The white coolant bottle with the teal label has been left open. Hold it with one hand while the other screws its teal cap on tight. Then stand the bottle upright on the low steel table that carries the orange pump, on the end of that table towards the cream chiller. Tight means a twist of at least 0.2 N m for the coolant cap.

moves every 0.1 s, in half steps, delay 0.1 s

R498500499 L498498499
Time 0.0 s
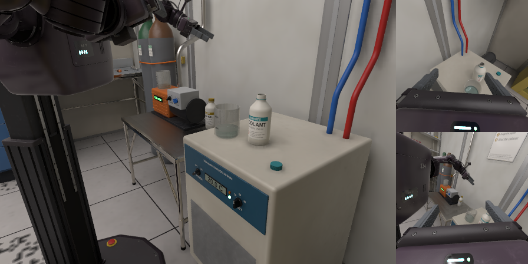C521 R470492384512507599594466491110e398531305 L515501513585550484478508403110e384484538

R505508503499502502500 L503504495500498500500
R518524508497508503495 L508512488500494500500
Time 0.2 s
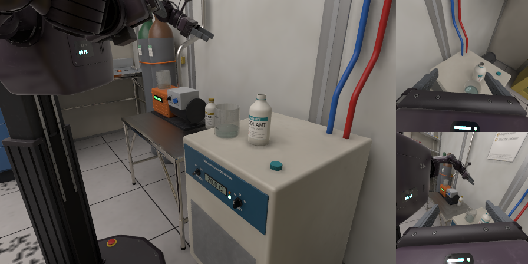C521 R470493384512507599594467491110e398531305 L515501513585550484478508403110e384484538

R526532510494510504500 L511516485500494500500
R524528509496508505500 L511514485500494500500
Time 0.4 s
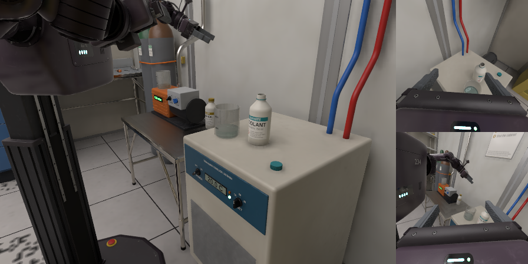C521 R473496386515509598594468488105e398531305 L516503512586550486480508402110e386484539

R523526508497508503500 L508514486500494500500
R520526509497510503500 L508514488498494499500e521512512
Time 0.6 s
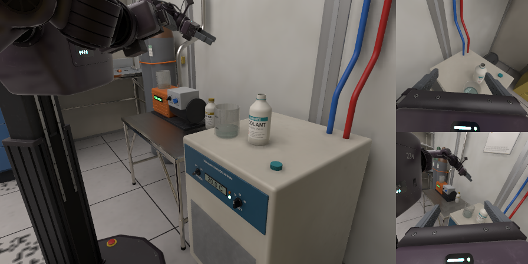C521 R476499387518511598594469486105e398530305 L518504510586550488482508402110e388483540

R520526509497510503500 L507514490498494499500e539556516
R520524509497508503497 L507512490497494501500e557598520
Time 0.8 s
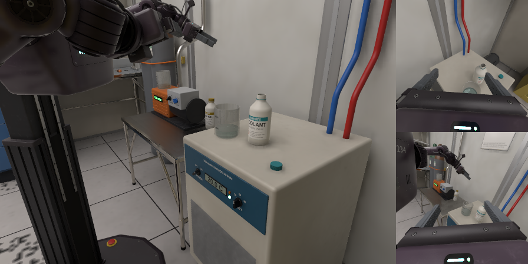C521 R478502388521512597594470483105e398531305 L519506509586550490485507401110e390484542

R519522507497506503500 L509512491499494502500e568608514
R517520506497506503500 L509512489502494501500e573598505
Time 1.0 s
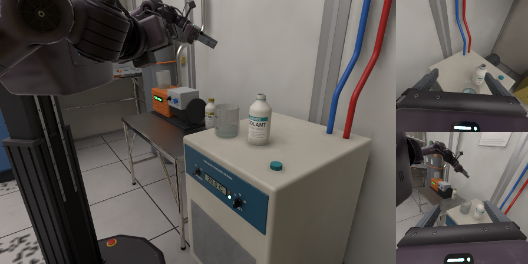C521 R481505389524514596594471481105e399531305 L520508508586550491487506401110e395495544

R517520506497508503500 L507512485e568584496
R515520505497508503500 L507510485500496500500e561568491
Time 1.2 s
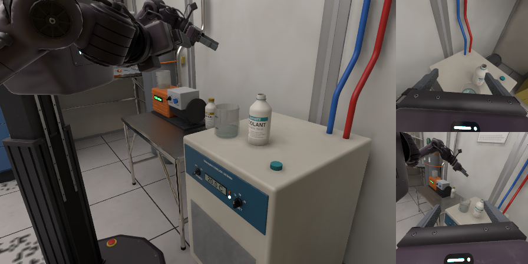C521 R483507390526515595594472479102e399531305 L521509507586550493489506401110e403506544

R513520506498506504500 L507508485500494500500e558554489
R515518507498506504500 L506510487500494500500e552542488
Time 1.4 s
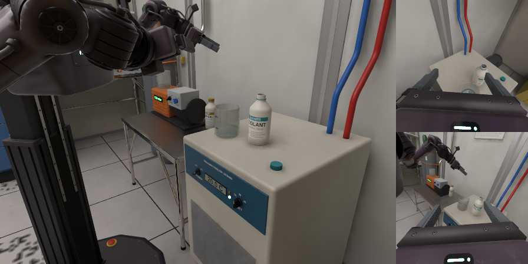C521 R485510390528517594593473477102e400531305 L523511505586550495491506401110e410514543

R517520506497506503497 L508512488500494500500e544536490
R526532510496510505500 L513520482497492501500e555540481
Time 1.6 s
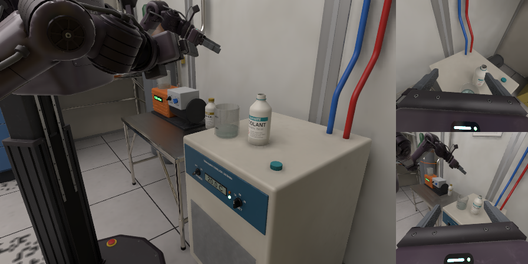C521 R487512391530518594593474475102e400532306 L524512504586550497493506400110e415520542

R543550516494518508500 L520530470497488501500e560530484
R557564520493522510500 L525538461500484500500e543480511
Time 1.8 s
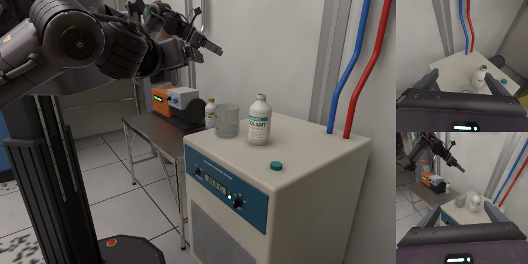C521 R491516393534521592593475471100e402532306 L526515501586550500496505400110e421524540

R563570520493524510496 L526544457500482500500e534420540
R559570520492524512493 L523546455497482501500e551380548
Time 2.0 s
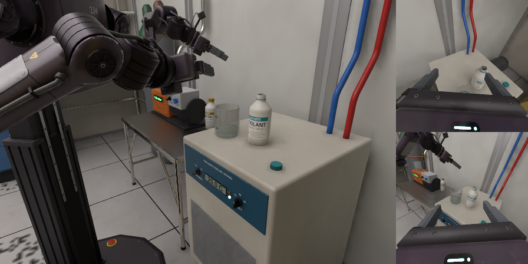C521 R498524395541524588591478464095e404534308 L529520497586551506503506400110e426523541

R547558517493520510500 L517538464497484501500e567376535
R538546513495516506500 L511528472498488499500e570370519
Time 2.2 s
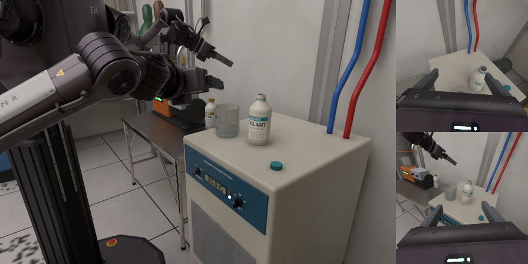C521 R504532397547529583588481457092e407537311 L532525492585551511510505401110e431510546

R533540511497514507500 L508524477498490499500
R533538511497514507497 L509526476499490502500
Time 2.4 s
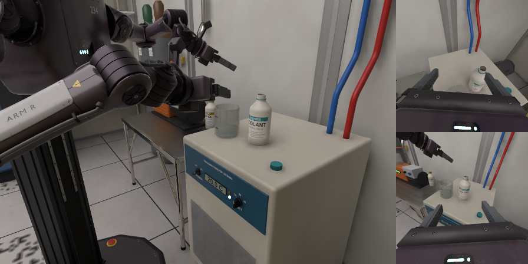C521 R509537399551531580586483452092e409540313 L533528490585551515515504401110e439496548

R536540512497516507500 L511526472499488502500e618348440
R539544511497516507500 L511530467499488502500e619392418
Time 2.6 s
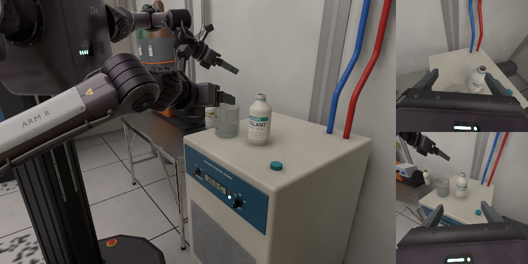C521 R513541401554534577584484448089e411542315 L535531488584551519519504402110e449478546

R539546511497516507496 L510532465498488499500e612436410
R540550514496518509500 L510532465498486499500e607466402
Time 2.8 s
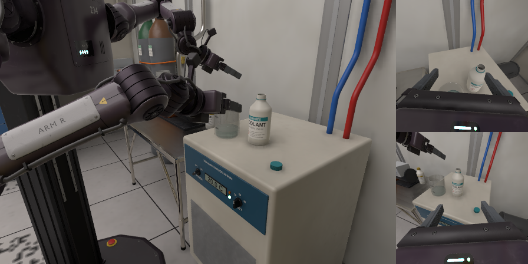C521 R518546402557537573581486443085e413544318 L536535484583552522523504403110e463466537

R545554516497520512500 L509536460497484501500e603472382
R552560517497520512497 L509542456497484501500e591460355
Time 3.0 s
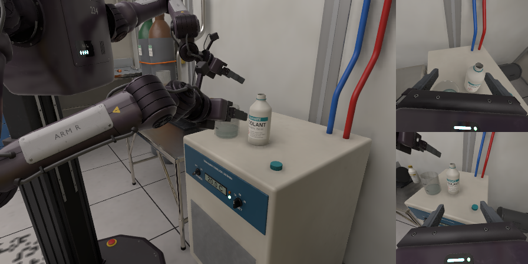C521 R523553404561540568577489438085e415546322 L538539480581552526529503404110e474462527

R555564519497522512500 L510544454498482499500e575460336
R557568520497526512497 L510544454498480499500e556482341
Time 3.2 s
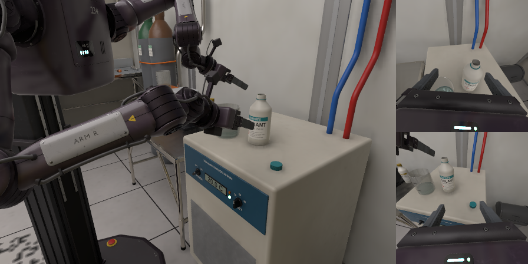C521 R529560406564544563573492432082e419548327 L539544475580552531535502406110e485458511

R559572520499528513500 L506546452498480499500e538504355
R561574521498528514497 L504548453498480499500e526520376
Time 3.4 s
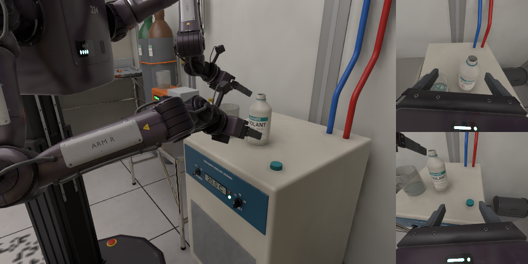C521 R536568408568548556566494425079e422550332 L541549470577552537542502409110e492455493

R559570520498526514500 L502542457497482501500e516526404
R553562518499522511500 L501534463497486501500e508530425
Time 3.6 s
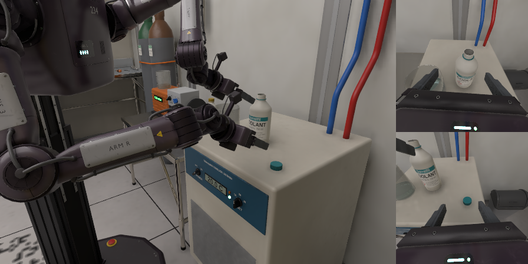C521 R543576411570552549558497419076e426552339 L541555465574552542549501413110e495458479

R537546515498518508500 L499524473498490499500e504520449
R523528508497512505500 L497516483500494500500e502516468
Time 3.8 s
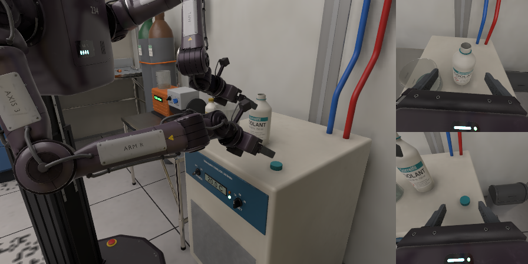C521 R548583413571555543552500415076e430553344 L542559461572553545553500415110e496460470

R510512502499506502500e517494506 L497508492500496500500
hold
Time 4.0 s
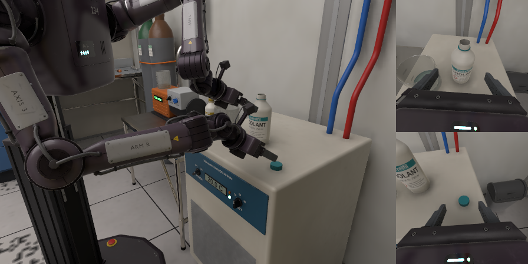C521 R550586414572557540549500413076e432553348 L542560460571553547555501416110e496462466

hold
hold
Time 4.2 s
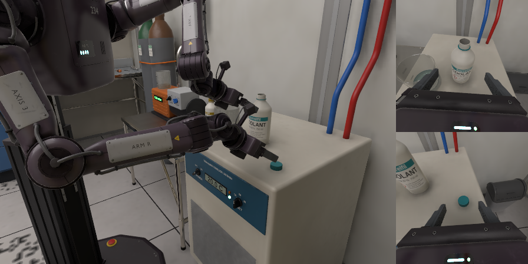C521 R551586414572557540549500413076e433552347 L542560460571553547555500417110e496463466

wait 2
L497496501
R496496498
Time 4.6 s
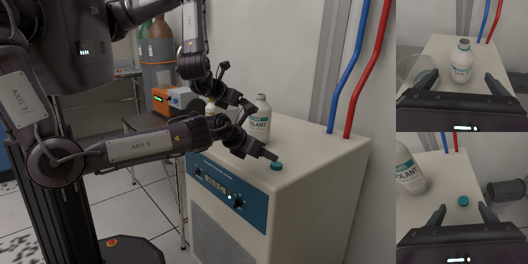C521 R551586414572557540549500413076e433552347 L542560460571553547555500417110e496463466

hold
R497498501
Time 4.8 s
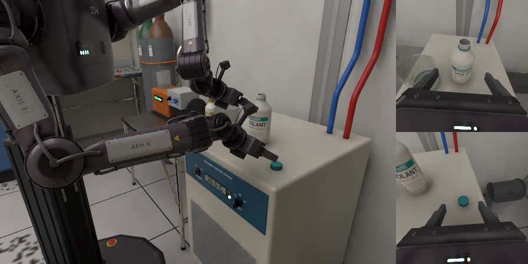C521 R550585413572557540549500413076e433552347 L542560460571553547555500417110e496462466

L497498501
hold
R502502501500500500492 L503506503e500500496
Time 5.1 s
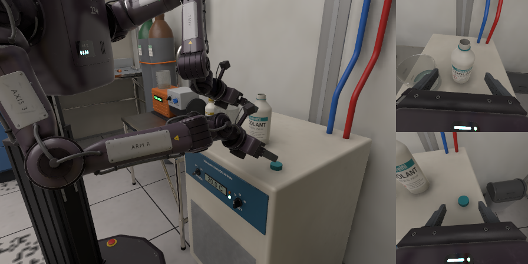C521 R550586413572557540549500413076e433552347 L542560460571553547555500417110e496462466

R511510505 L515518511e501506489
R519520511500500500485 L528532520500500500496e507522503
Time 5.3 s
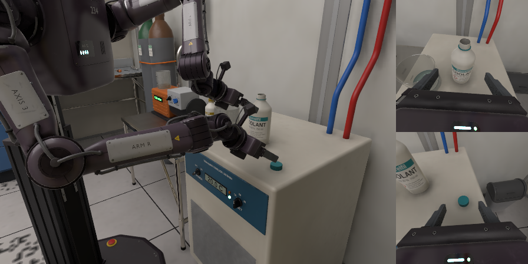C521 R551586414572557540549500413076e433552347 L543561461571553547555500417110e496462466

R528530515 L540548527e516546527
R532534517500500500489e538484522 L549560533e519560540
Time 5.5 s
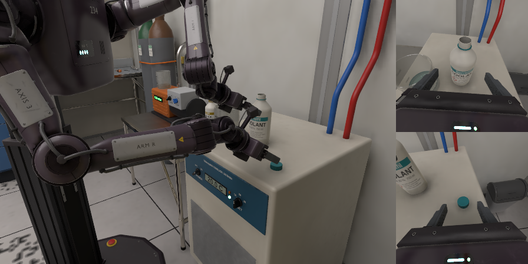C521 R554589415572557540549500413063e435551349 L547566463571553547555500417110e496464466

R531534519e544480520 L554564536e517564541
R526528514e540480518 L548556531e511558538
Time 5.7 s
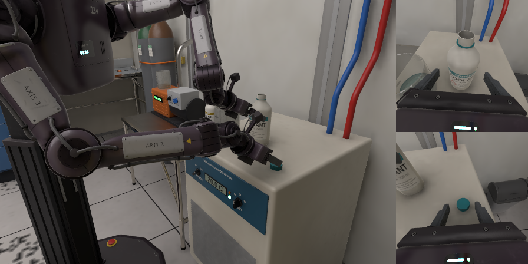C521 R558593417572557540549500413060e439550351 L553573467570553548556501417106e498471470

R519522511e532482517 L535544525e506548534
R514514504e526484514 L525530518e504536526
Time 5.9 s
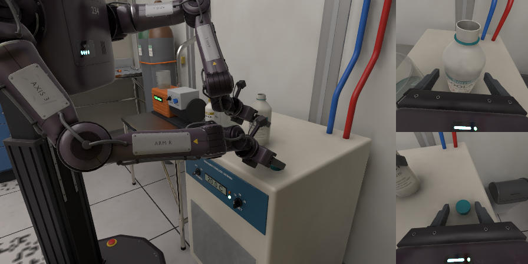C521 R561597419572557540549500413060e443548353 L558579470570553548556501417106e500477474

R509510504 L515520511e499524517
R505506503 L509510504e500516509
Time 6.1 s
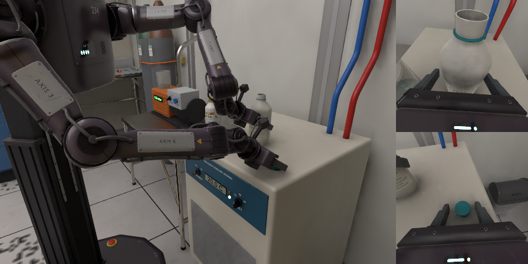C521 R563598419572557540549500413060e445547355 L561582472571553547556500417106e500481477

Le499510506
L498498499
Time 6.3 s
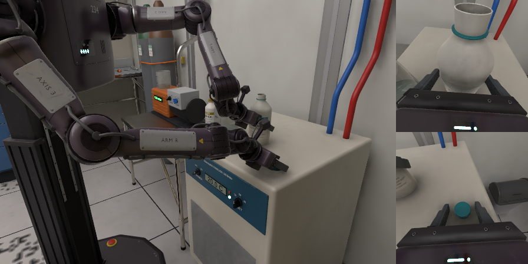C521 R564599420572557540549500413060e446545356 L562584473571553547556500417106e500483478

hold
hold
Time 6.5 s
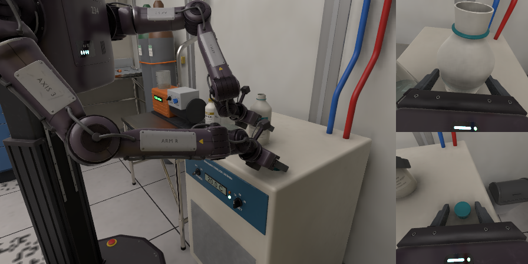C521 R563599420572557540549500413060e446546356 L562584473571553547555500417106e500483479

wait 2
L496498498
hold
L497498497
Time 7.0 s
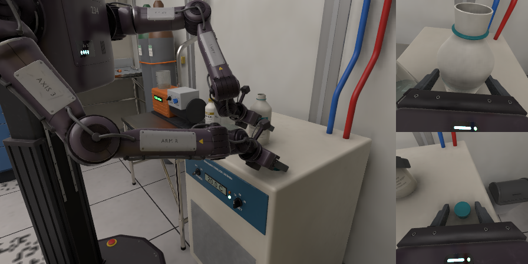C521 R563599420572557540549500413060e446546356 L562584473571553547555500417106e500483479

hold
hold
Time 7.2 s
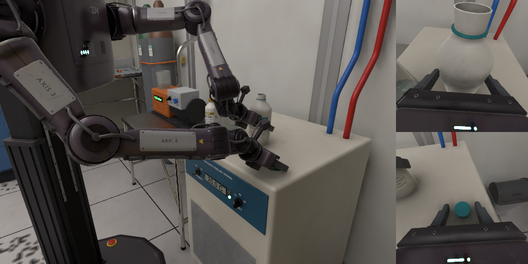C521 R563599420572557540549500413060e446546356 L562584472571553547555500417106e500483479

R498498499500500500460 L496498498500500500460
R498498499500500500460 L496498498500500500460
R496498498500500500460 L498498499500500500460
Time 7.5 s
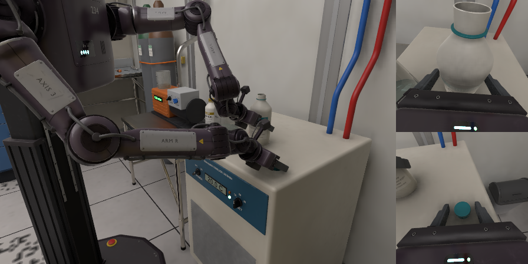C521 R563599420572557540549500413060e446546356 L562584472571553547555500417106e500483479

R496498498500500500460
R498498499501500498460
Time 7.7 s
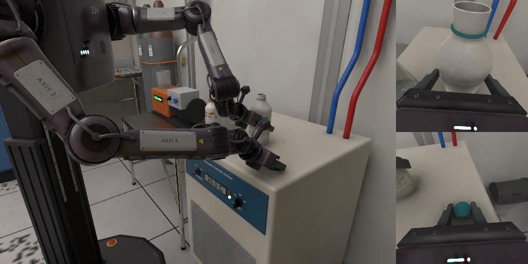C521 R563599420572557540549500413037e446546356 L562584472571553547555500417099e500483479

R498498499 L497498501500500500460
R496498498500500500500 L497498501500500500490
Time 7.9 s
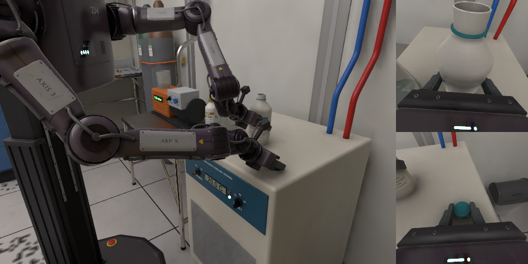C521 R564599420572556540549500413036e446546356 L562584472571553547555500417082e500483479

L497498501500500500490
R498496499 L496494498500500500490
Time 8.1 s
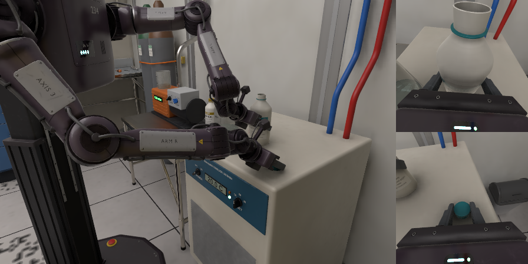C521 R563599420572557540549500413036e446546356 L562584472571553547555500417082e500483479

R498486499 L495478497500502500500e500494515
R496470498 L494462493500506500500e501486527
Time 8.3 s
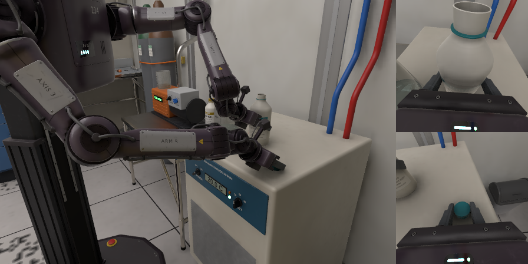C521 R563599420572557540549500413036e446546356 L561583472571553547555500416082e500483479

R489454499 L487462476501516498500e497484530
R482444496500498500500 L474474457501526498500e497492530
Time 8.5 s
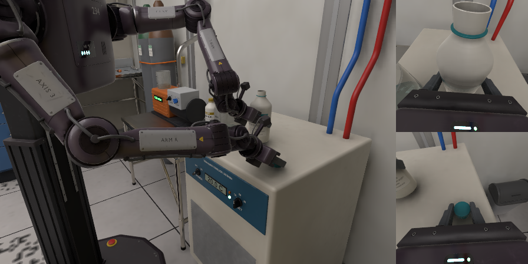C521 R563595420572557540549500413036e446546354 L561579471572553544552500415082e500481483

R473438492500496500500 L468486450501530498500e496502533
R462434491500494500500 L468492446501534498500e493504539
